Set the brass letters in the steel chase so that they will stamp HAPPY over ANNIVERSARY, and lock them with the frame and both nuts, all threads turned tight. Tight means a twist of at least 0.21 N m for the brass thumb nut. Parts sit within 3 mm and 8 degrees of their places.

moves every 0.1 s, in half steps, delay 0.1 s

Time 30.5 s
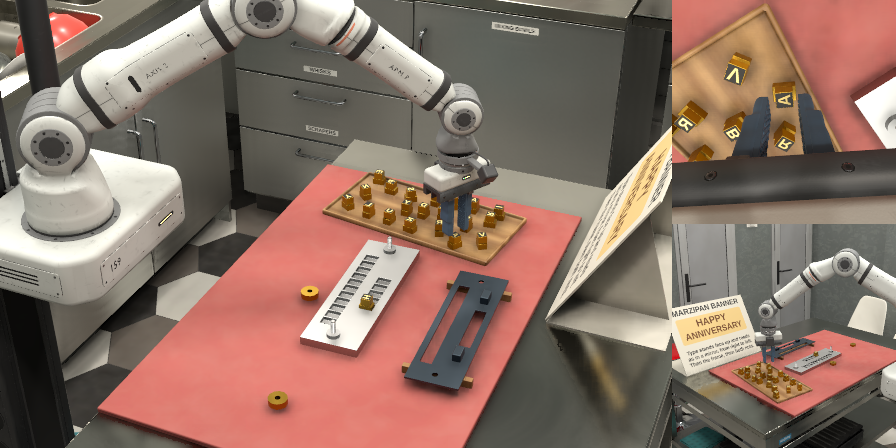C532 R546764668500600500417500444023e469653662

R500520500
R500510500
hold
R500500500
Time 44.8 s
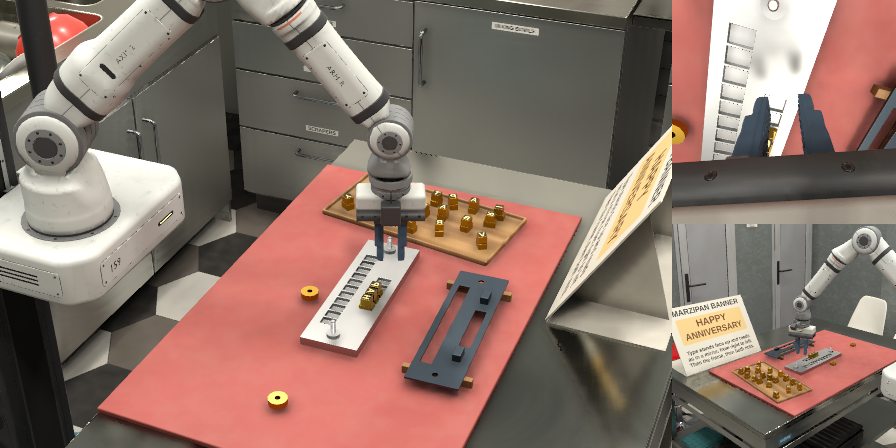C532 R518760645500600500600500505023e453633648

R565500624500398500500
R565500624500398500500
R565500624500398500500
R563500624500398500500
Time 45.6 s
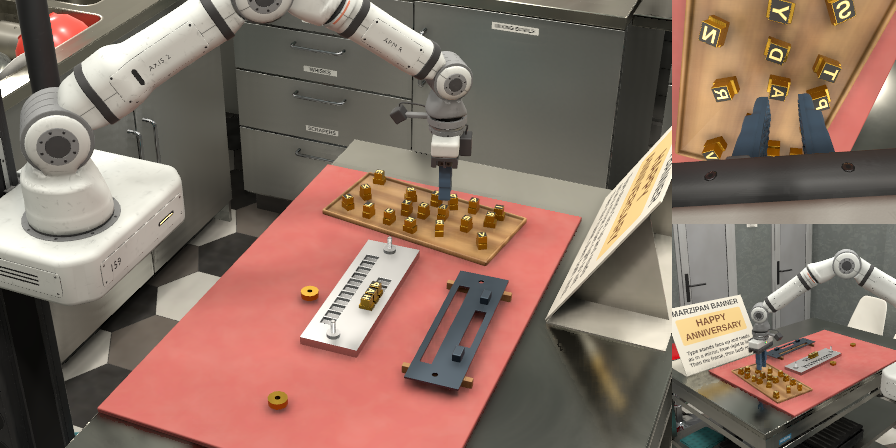C532 R545760696500600499508501600023e466652675

R515512527500474500500
R506508508
hold
R500500500
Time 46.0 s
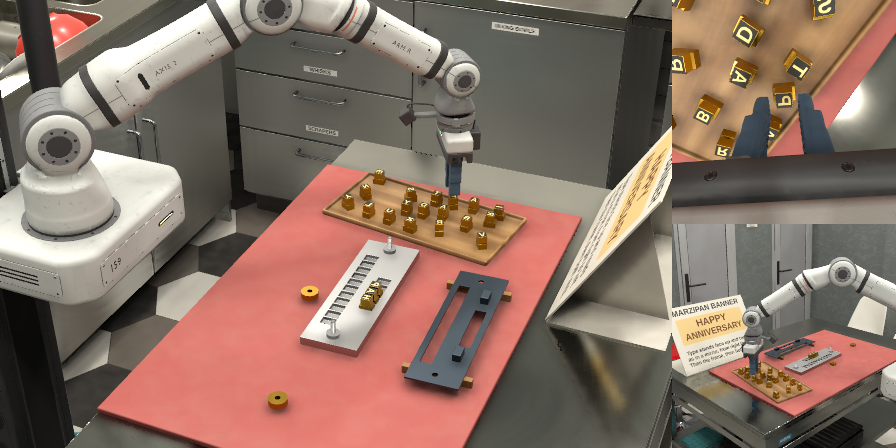C532 R548762701500600499491500600023e469659679

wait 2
R500508500500498500500
R500516500
R500524500
R500524500
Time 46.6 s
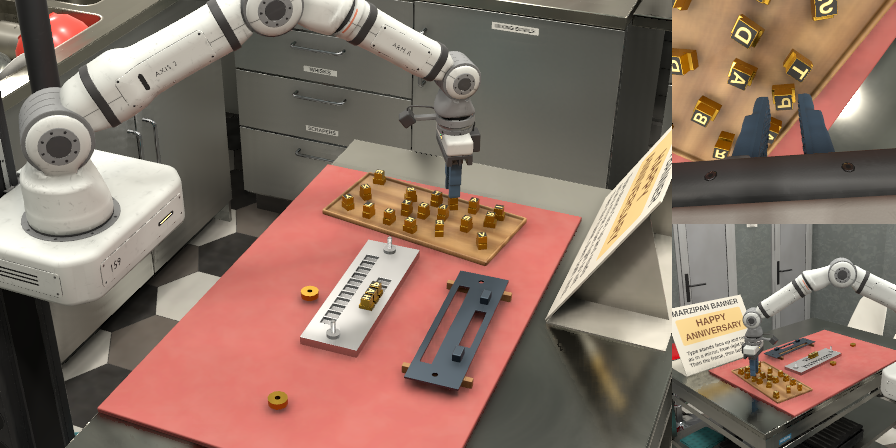C532 R548764701500600500490500599023e469660679

R500518500
R500510500
hold
hold
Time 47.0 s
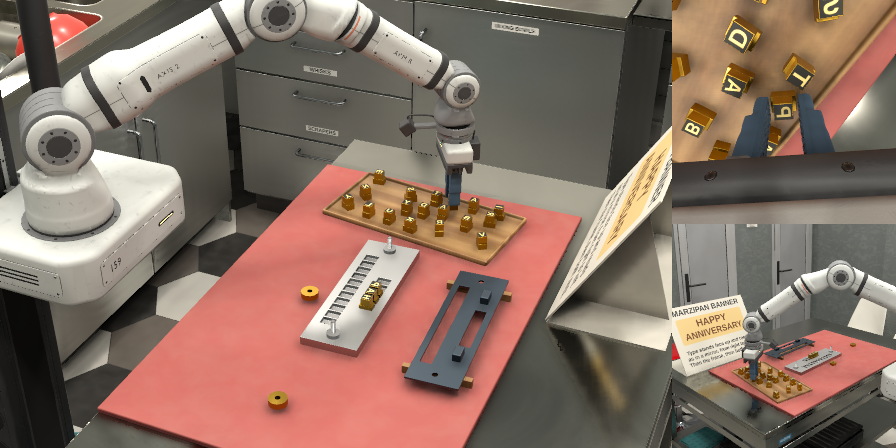C532 R548768701500600500490500599023e470662680

R500498500500500500489
hold
hold
hold
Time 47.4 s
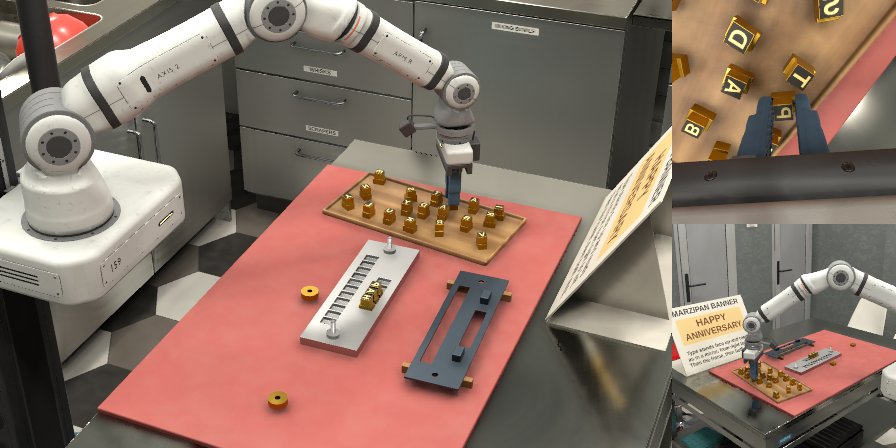C532 R548768701500600500490500599016e470662680

R498500500500500500495
R498500500500500500495
hold
R500500500
hold
R500498500
R500488500
R500476500
R498460498
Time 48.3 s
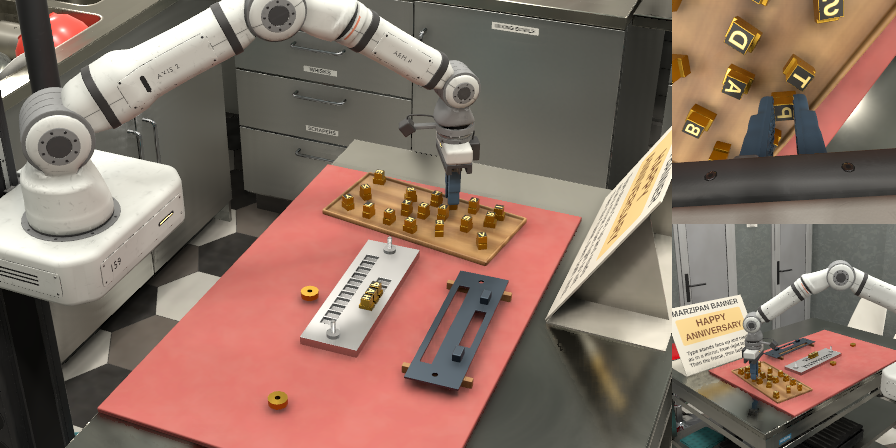C532 R548767701500600500490500599015e470661680

R496450494500504500500
R487454477500520500500
R475464455500540500500
R458480422502568500500
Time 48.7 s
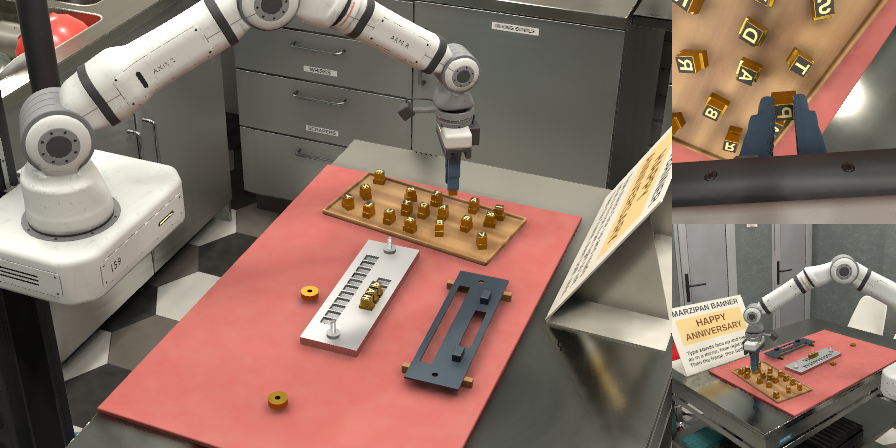C532 R547759699500600500496500600015e467655678

R444492395502592500500
R437498380500604500500
R435498378500608500500
R433498378500610500500
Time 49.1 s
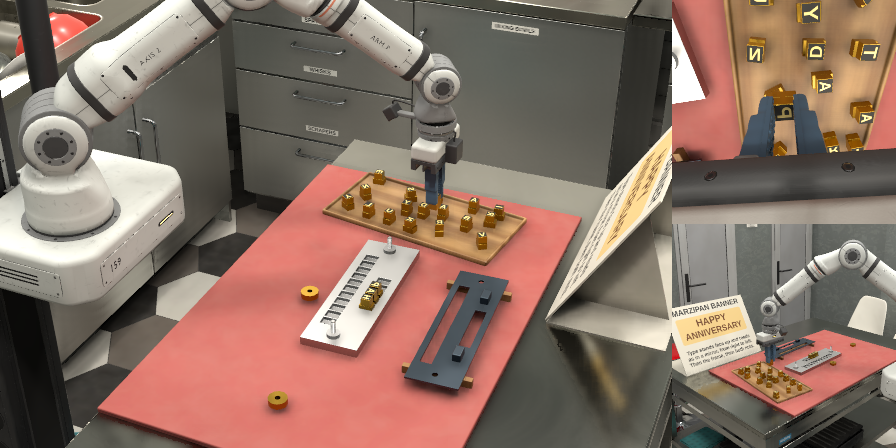C532 R536756680500600500553500585015e461643668

R433498376500610500500
R435500376500608500500
R437500378500606500500
R442504393500596502500
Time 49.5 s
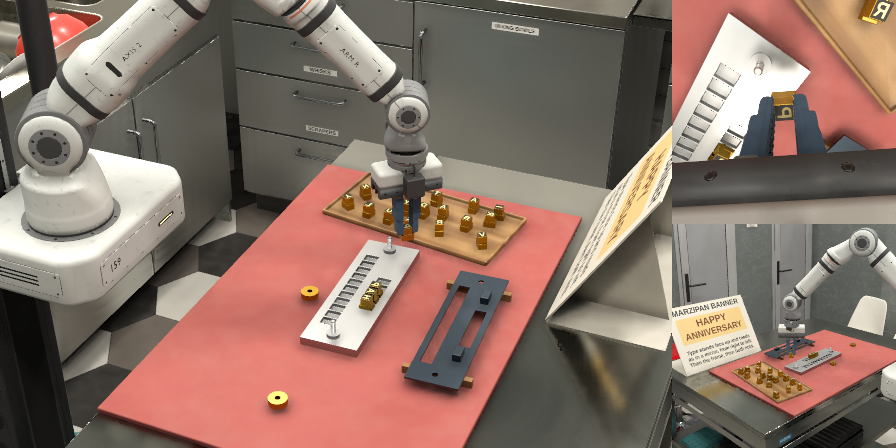C532 R522756654501600500598499521015e454633654

R453508411500580502500
R471520444498550500500
R485528473498524500500
R494528494
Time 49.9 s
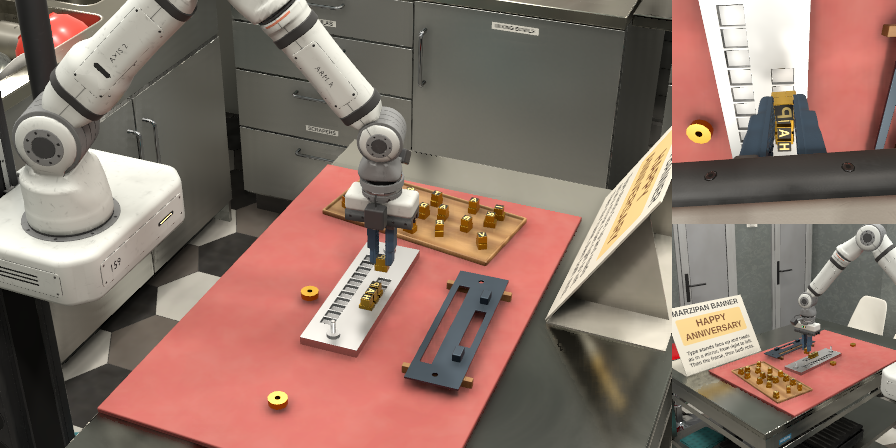C532 R512758635500600500594500465015e450630645

R500522500
R500512500
R500504500
R500500500
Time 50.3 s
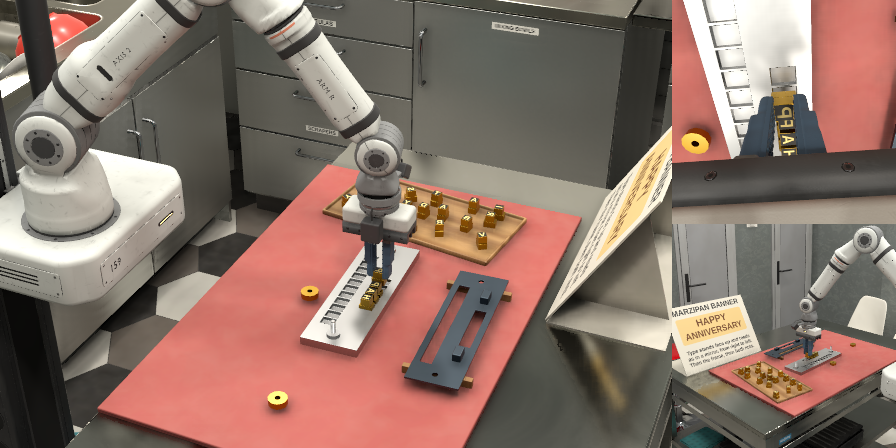C532 R512763634500600500593500462015e452633644

hold
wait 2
R500502500
R500506498
R500510498
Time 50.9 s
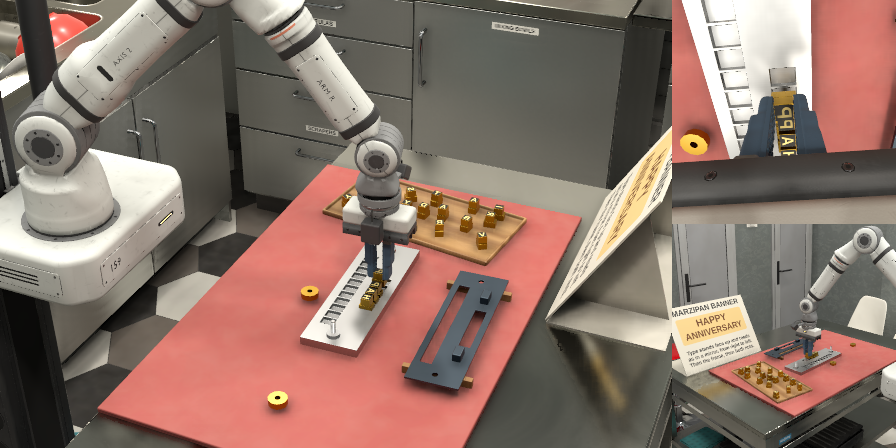C532 R512763634500600500593500462015e453633644

R500512500
R498512500
R498510500
R500506500
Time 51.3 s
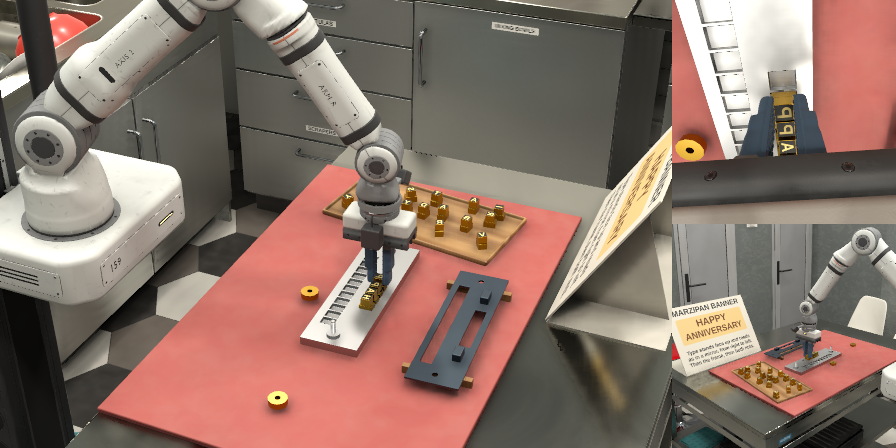C532 R512766634500600500593500462015e454634644

hold
hold
hold
R500500500500502500510
R500500500500502500508
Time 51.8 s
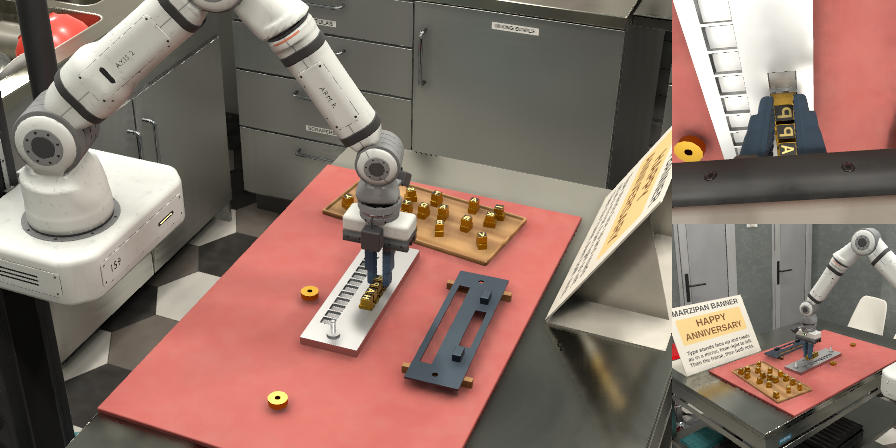C532 R512767634500600500593500462015e454635643

hold
hold
R500496500
R500486500
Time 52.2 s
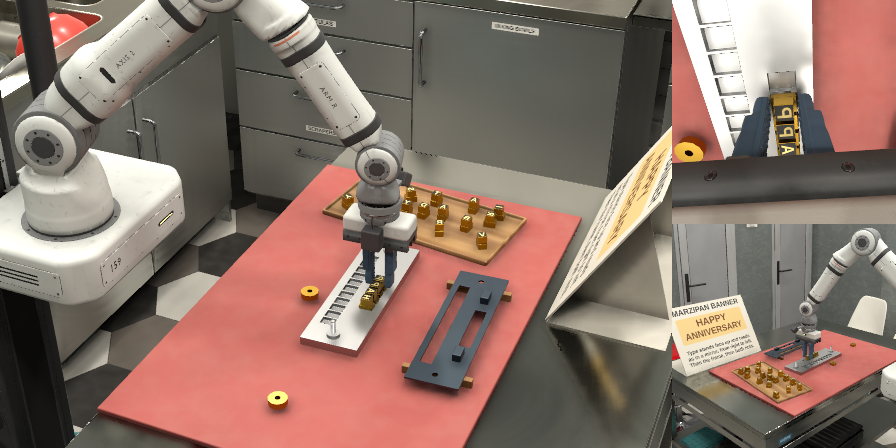C532 R512767634500600500592500462023e454635643

R500476504500496500500
R501470510500492500500
R506472534500476500500
R516480567500454500500
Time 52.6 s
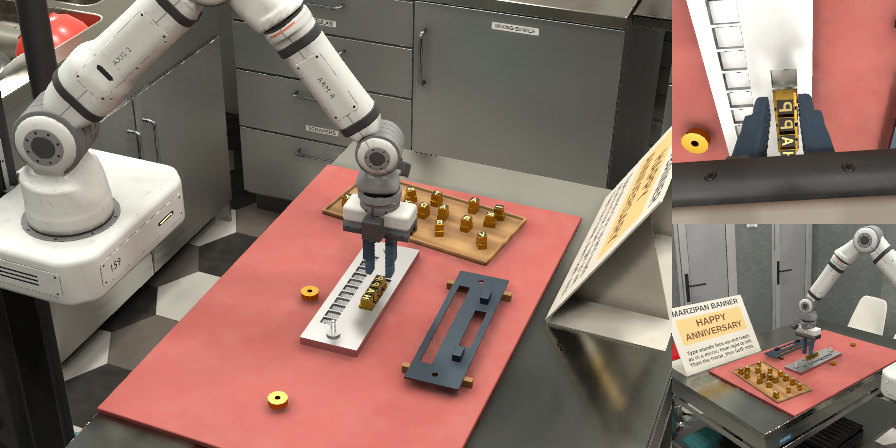C532 R512762636500600500594500466023e452633644

R522490601500432500500
R527496622500418500500
R529498632500410500500
R528500636500408500500
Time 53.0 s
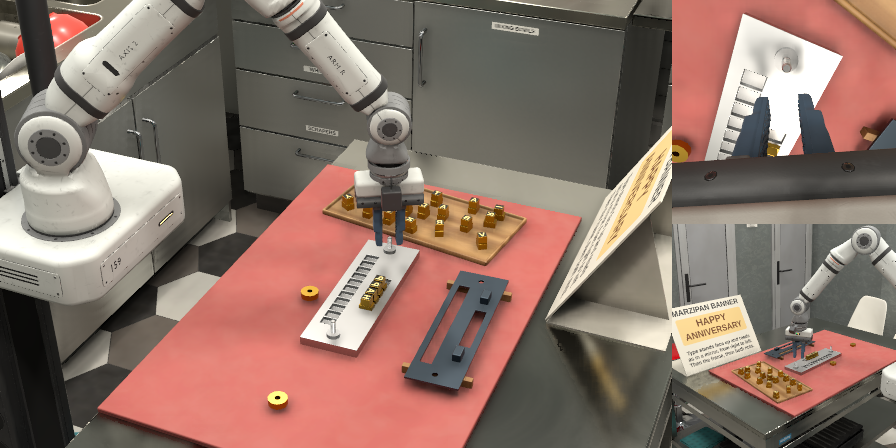C532 R518760661500600500597500524023e454633658

R528500636500408502500
R529500634500408502500
R527504620502418500500
R521510595502434500500
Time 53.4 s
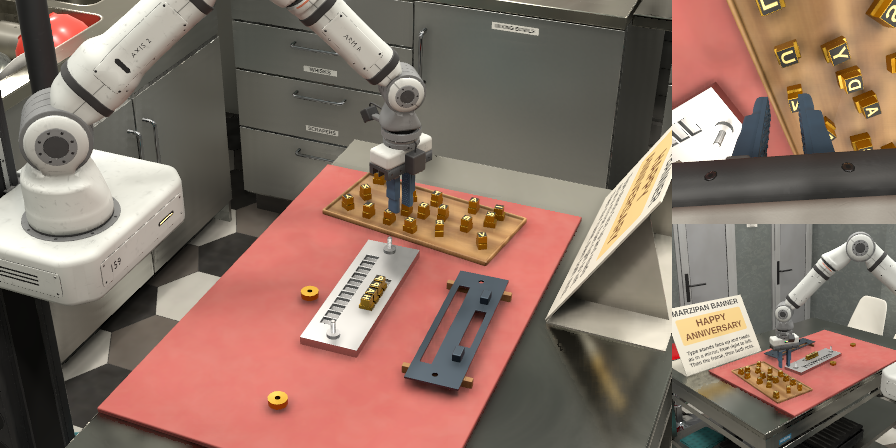C532 R523760685500600499567501574023e456637669

R515512563502456500500
R506512530500478500500
R501508510500492500500
hold
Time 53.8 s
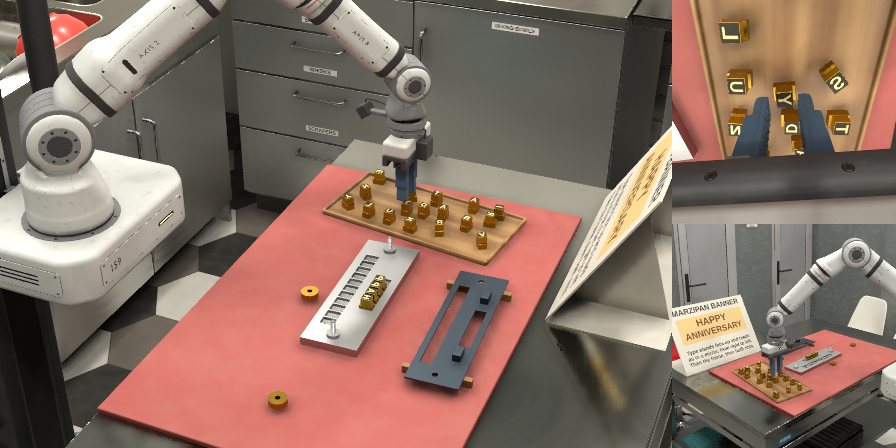C532 R526762697500600499545501589023e458642677

hold
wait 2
R500508500
R500516500
R500522500500502500500
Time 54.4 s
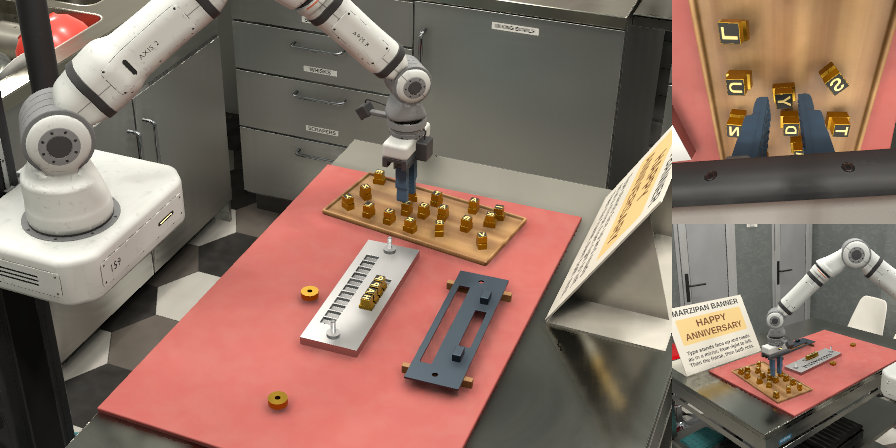C532 R526763697500600500545500590023e459642677

R500524500
R500520500
R500510500
R500502500
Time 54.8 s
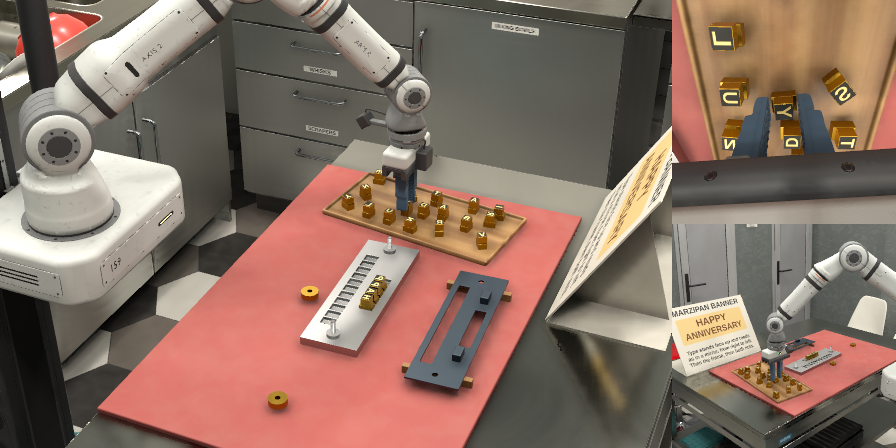C532 R526768697499600500545501589023e461645678

R500500500500500500489
R500500500
hold
R500498500500500500494
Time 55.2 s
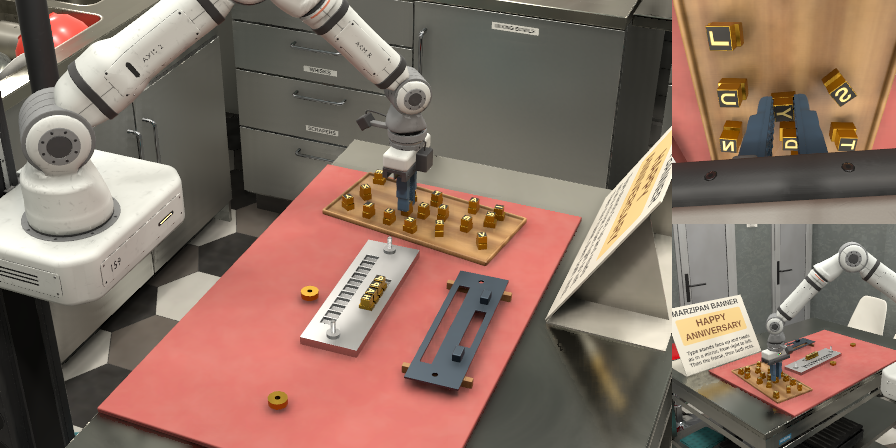C532 R526768697500600500545500589016e461645678

hold
R500500500
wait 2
R498488500
R498474500
R500460500
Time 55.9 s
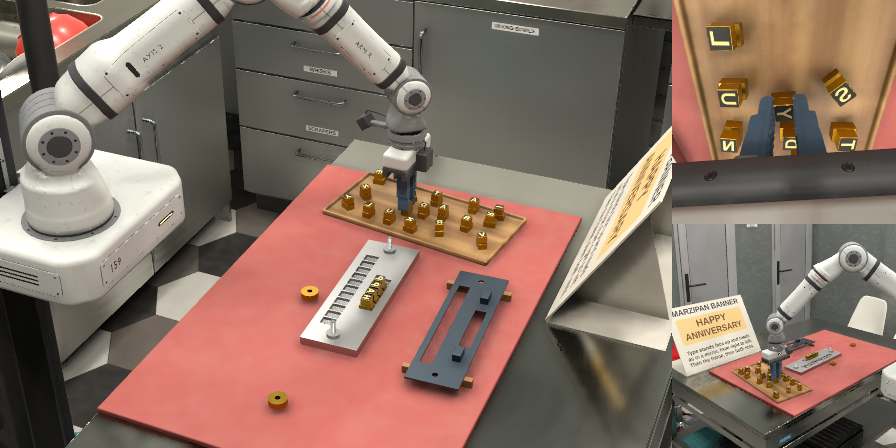C532 R526767697499600500545501589015e460645678

R498454496500502500500
R495456478500516500500
R491464453500534500500
R483478417500560500500
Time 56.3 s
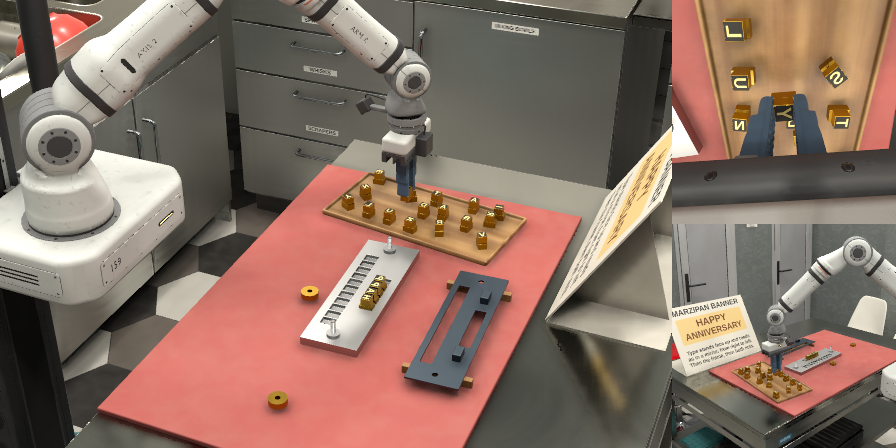C532 R525759695500600500549500587015e457640676

R476492388500582500500
R473498370500594498500
R471500366500598500500
R471500366500600500500
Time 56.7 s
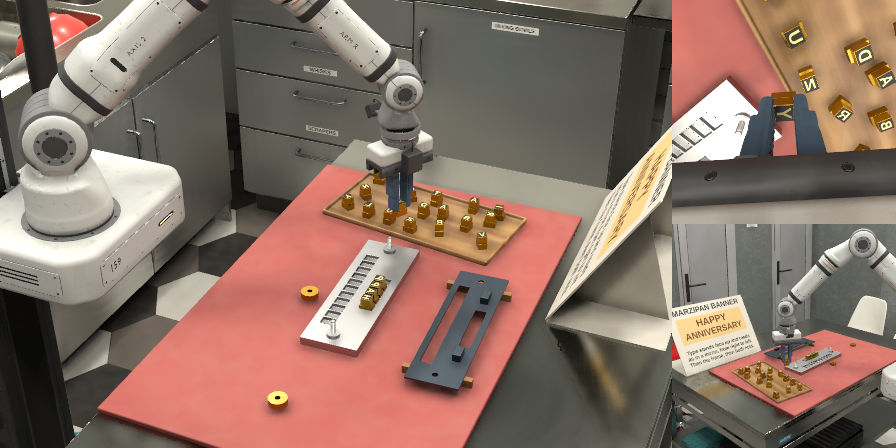C532 R521756674500600500587500549015e453634665

R473500368500598500500
R475504382498586500500
R479508405498570500500
R487520441498544500500
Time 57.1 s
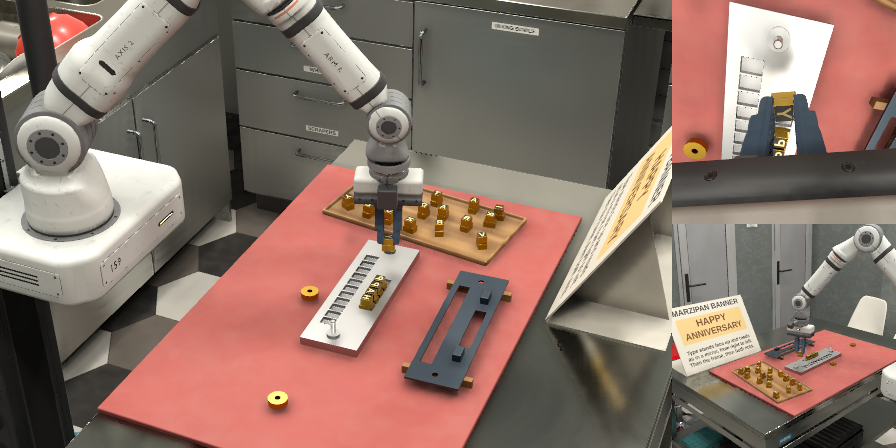C532 R515757647500600500598500483015e451630651

R494528472500522500500
R498528492
R500522500
R498512500
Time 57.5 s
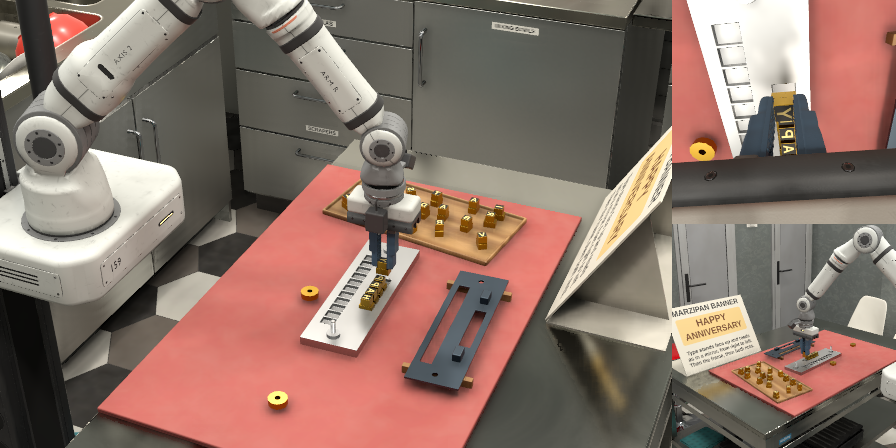C532 R514761639500600500592500462015e453633646

R500504500
hold
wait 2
R500502500
R500506500
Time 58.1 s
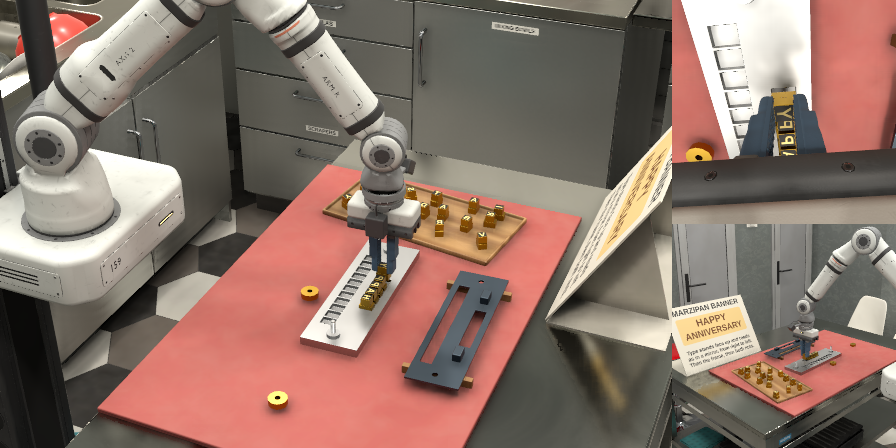C532 R514763639500600500593500462015e453633646

R500510500
R498512500
R498512500
R498510500
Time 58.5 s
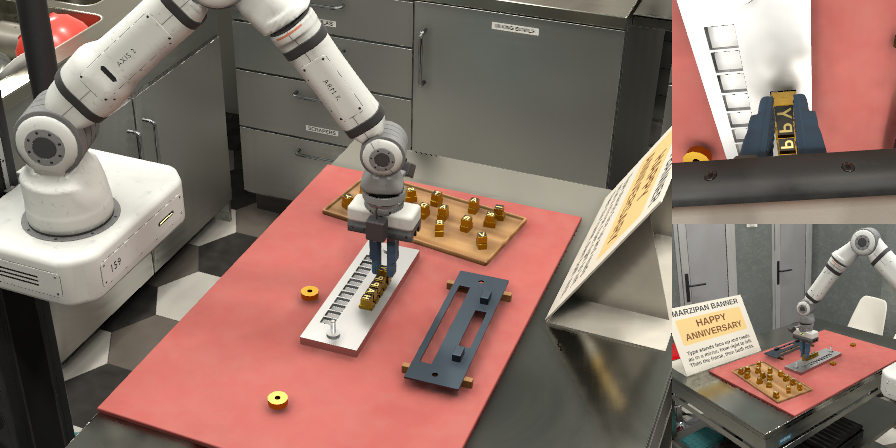C532 R514765639500600500593500462015e454635646

R500506500
hold
hold
R500500500500500500510
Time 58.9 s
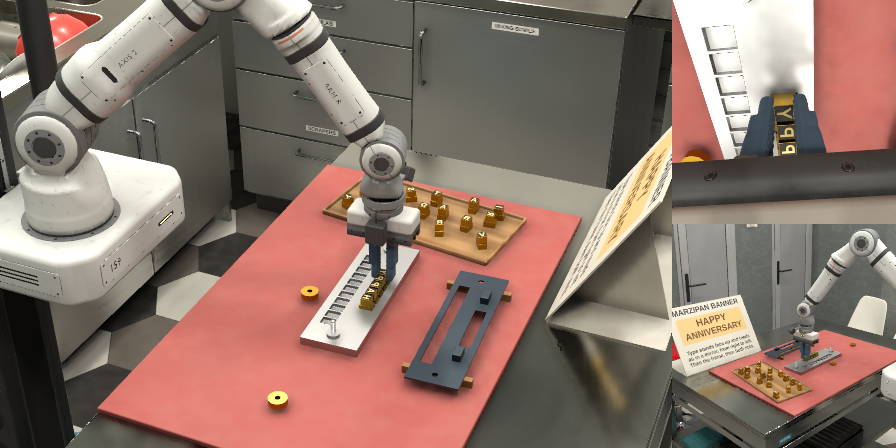C532 R514767639500600500593500462015e455635646

R500500500500500500508
hold
hold
R500496500
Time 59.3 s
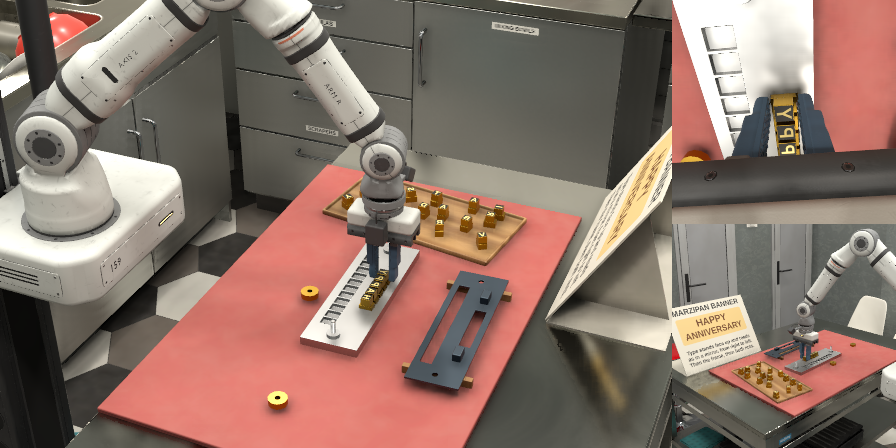C532 R514767639500600500593500462023e455635646

R500488500
R502478504500498500500
R504470508500494500500
R515470527500478500500
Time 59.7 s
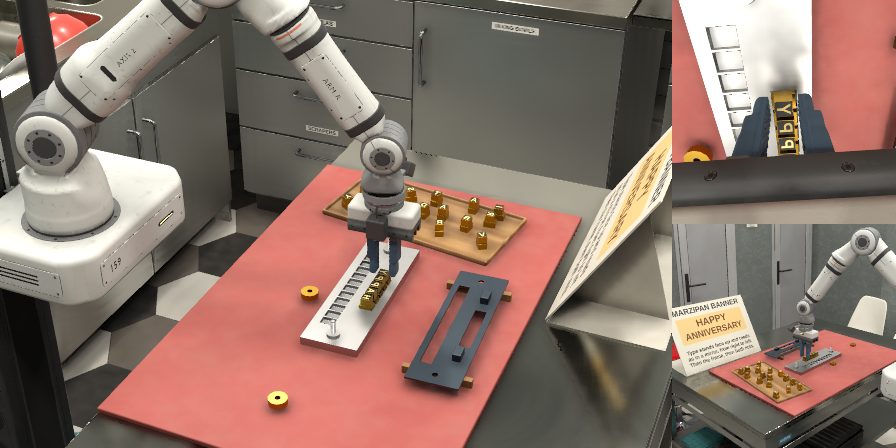C532 R514764639500600500593500463023e454634646

R529478556500456500500
R545488585500432500500
R556496605500416500500
R562498614500408500500
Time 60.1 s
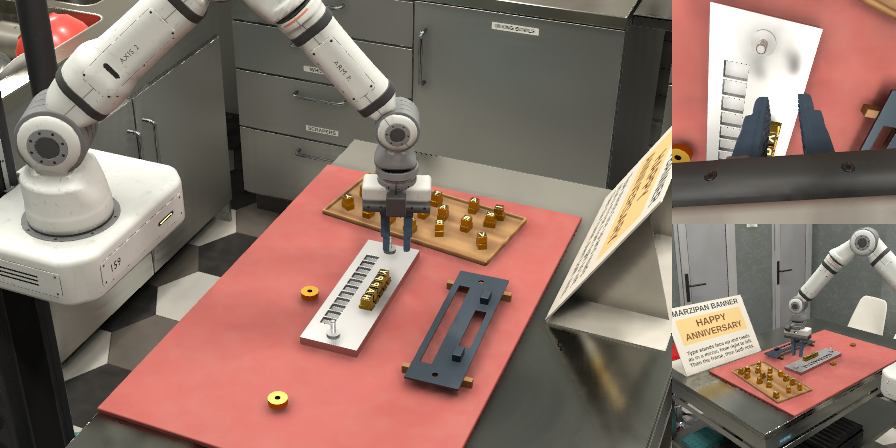C532 R521760652500600500600500499023e454634652

R564500618500404500500
R564500618500404500500
R562500616500406500500
R554504603500418500500
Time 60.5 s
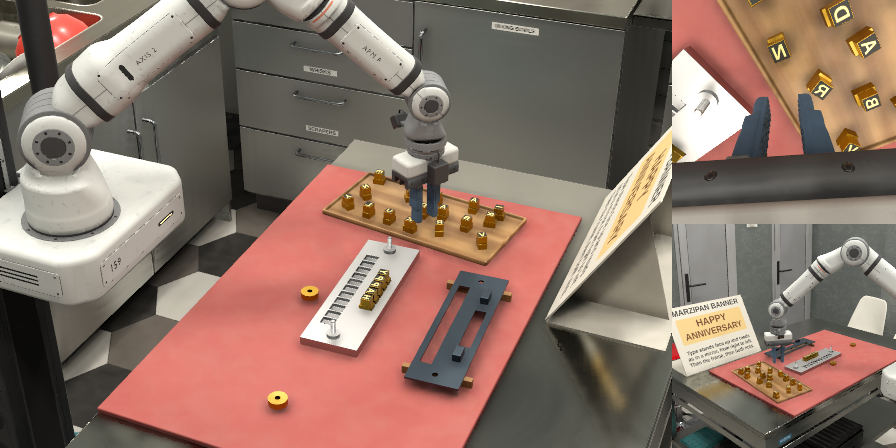C532 R534760677500600500577500563023e461642665

R544510581500434500500
R529512552500456500500
R515512525502478500500
R504508508
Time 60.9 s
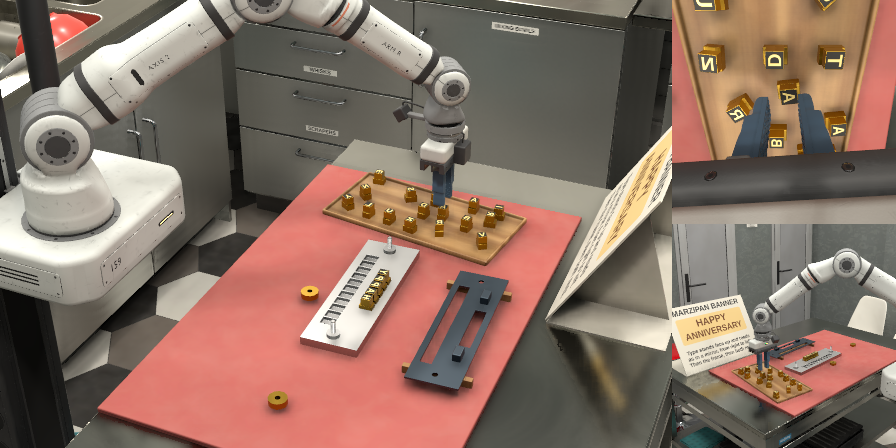C532 R543762692499600499545501590023e466651674

hold
R500500500500500498500
hold
hold
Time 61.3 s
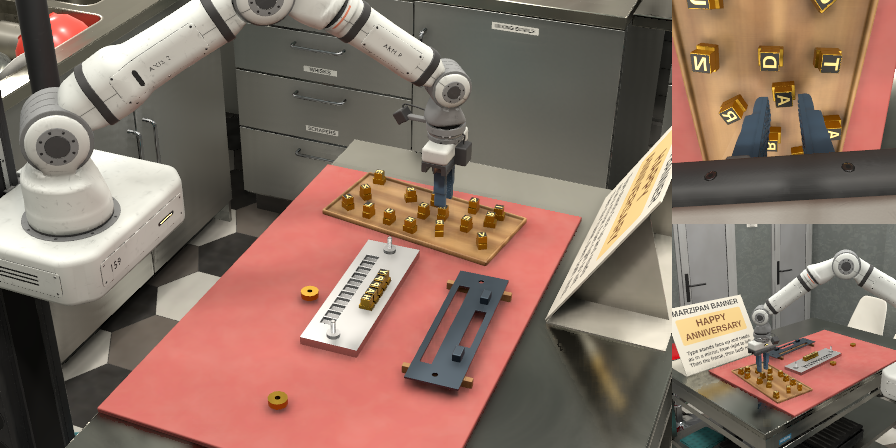C532 R543763692500600500543500590023e467653674

R500506498
R500514498
R500522500
R500526500
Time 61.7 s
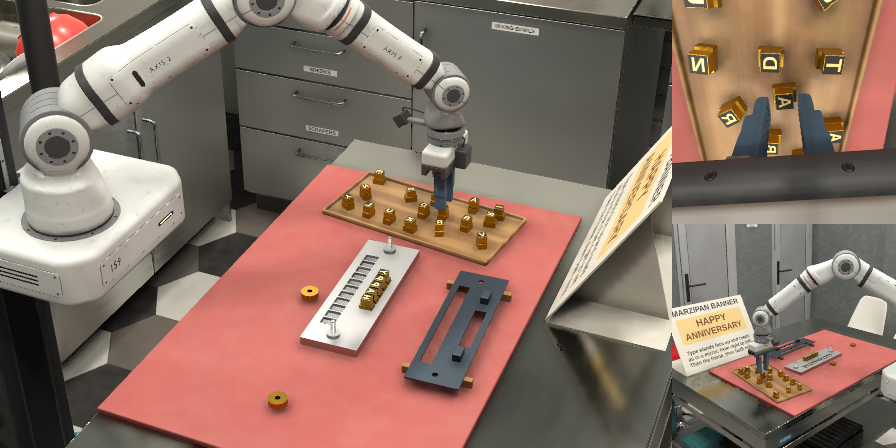C532 R543765692500600500543500590023e467653674

R500520500
R500510500
hold
R498500500500500500489
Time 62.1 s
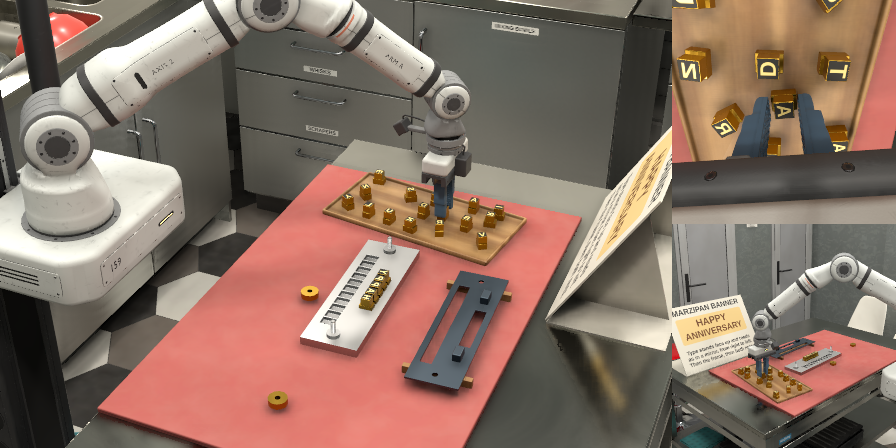C532 R543768692500600500543500590023e468655675

hold
hold
hold
R500498500500500500495
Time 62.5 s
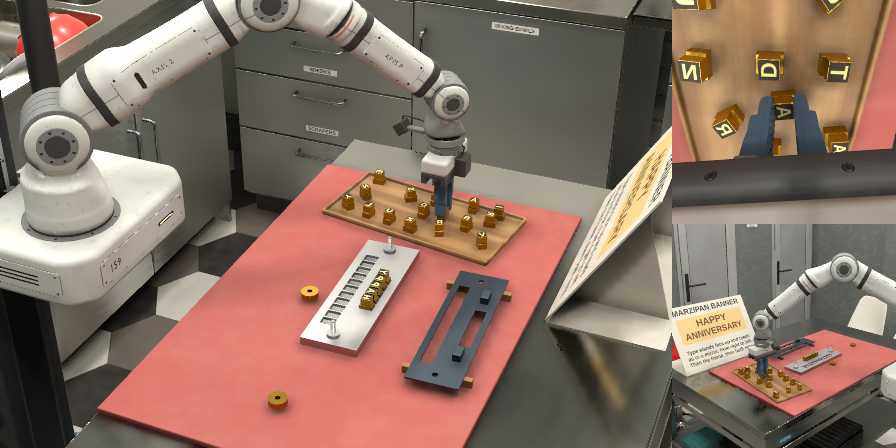C532 R543768692500600500543500590015e468655675

hold
R500500500500500500495
R500500500
hold
R500496500
R500486500
R500474500
R498460500500502500500
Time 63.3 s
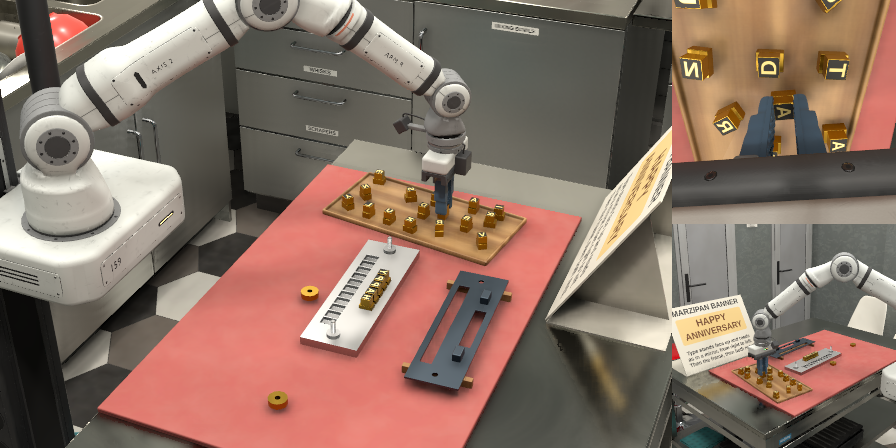C532 R543766692500600500543500590015e468655675

R494450496500504500500
R483454475500514500500
R469466450500526500500
R449482417500542500500
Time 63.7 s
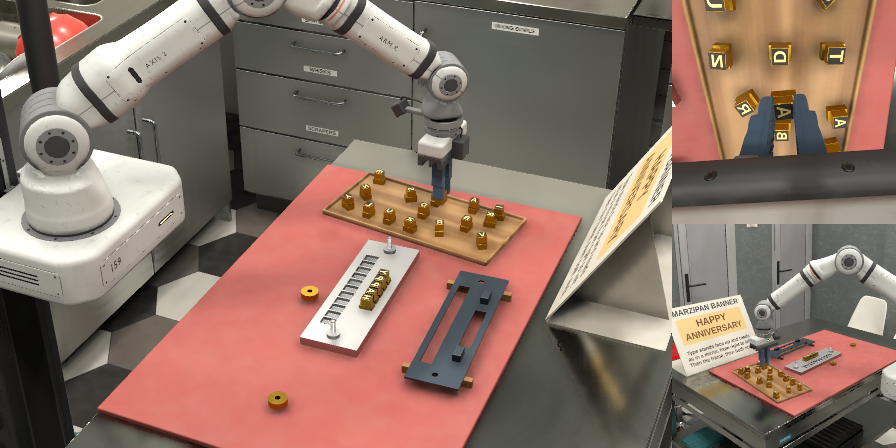C532 R541758688500600500550500587015e464649673

R432494394500556500500
R423500381500564500500
R421500379500566502500
R421498379500566502500
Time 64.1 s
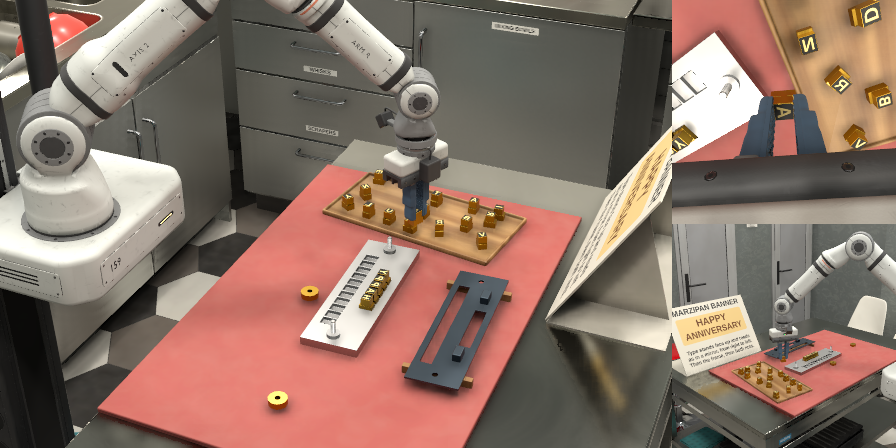C532 R527756666501600500580499560015e457637662

R421498379500564500500
R421498377500564500500
R421500377500566502500
R421500377498566502500
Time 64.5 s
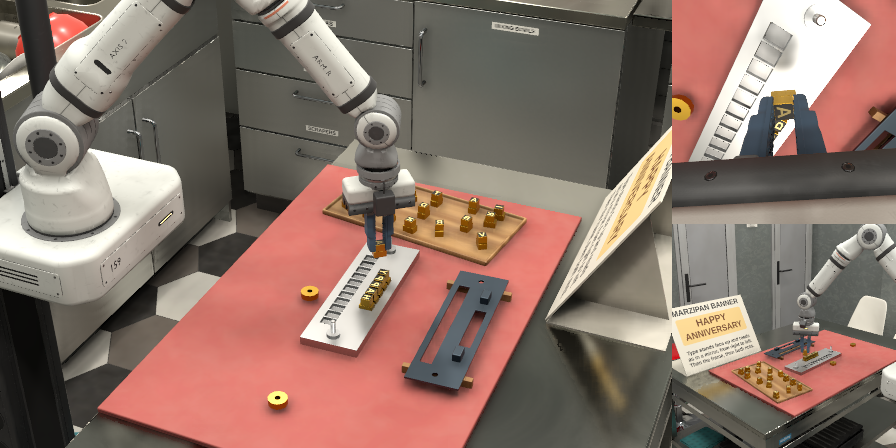C532 R510756641500600501599500517015e449629649

R423500381498564500500
R430502392498558500500
R441508409500550500500
R463520440500532502500
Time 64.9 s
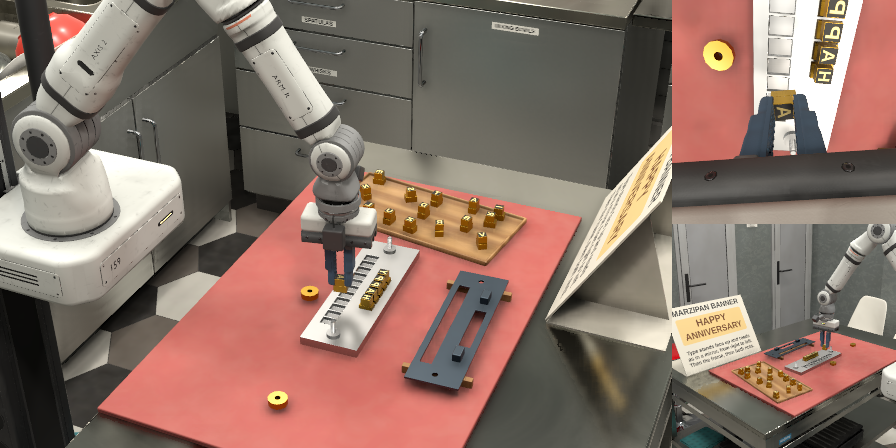C532 R494756618500600500596500473015e441624637

R482528469500516502500
R495528490498506500500
R500522498
R500514500
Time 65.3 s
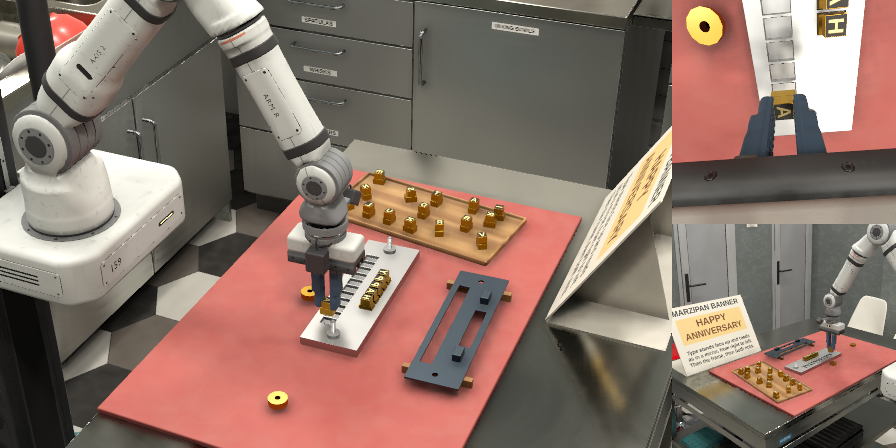C532 R491762611500600500592500461015e441626631

hold
hold
hold
R500502500
R500506500
